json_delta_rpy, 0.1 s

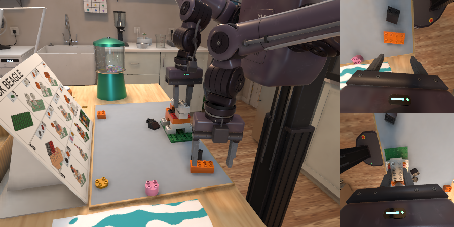R 370 16 126, 0 0 -100, 100 -1 0, 30. L 371 271 74, 0 0 -100, -97 26 0, 76. Base. Camera 614 698 410, -26 -87 -41, -96 27 5

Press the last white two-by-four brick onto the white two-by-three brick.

{"right": {"grip": 0.00}}
